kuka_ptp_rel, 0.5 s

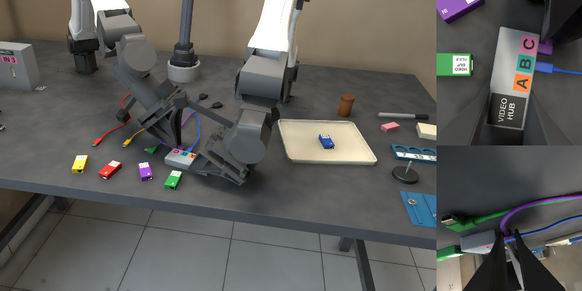R joints 45 37 87 19 63 -26, 388 111 19, 5 70 -71, -99 15 7, 14. L joints 1 33 96 55 63 82, 430 175 14, -7 -45 -89, -99 15 0, 39. Camera 983 344 445, -81 -18 -56, -25 97 4

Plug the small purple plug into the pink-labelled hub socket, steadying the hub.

R: PTP_REL {A1 0.05, A2 -4.25, A3 1.96, A4 2.17, A5 -0.43, A6 -0.20}
L: PTP_REL {A1 0.07, A2 -0.07, A3 0.08, A4 -0.03, A5 -0.06, A6 -0.01}
L: GRIP(54.4)
